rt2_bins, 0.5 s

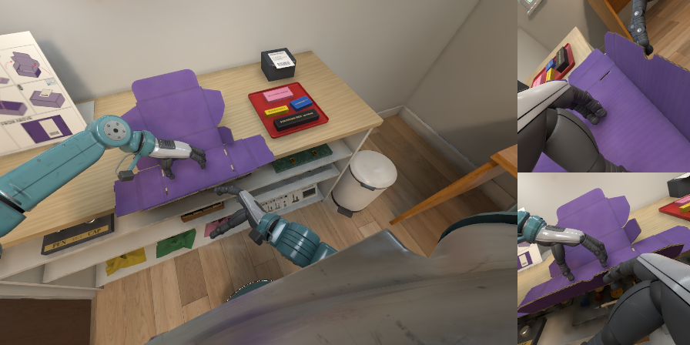R 373 -2 41, 32 85 -42, 93 -37 -5, 96, tips 15 -12 123, 23 106 124, 4 107 125. L 546 45 17, 1 -1 -100, -4 100 -1, 78, tips 15 0 125, 21 -94 125, 4 -93 125. Base. Camera 154 -26 528, 49 -21 -84, -39 -92 0

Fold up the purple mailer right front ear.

0 127 55 114 103 128 127 0 128 128 128 128 128 128 128 127 128 128 128 128 128 128 128 47 128 128 128 128 128 128 128 128 128 128 128 128
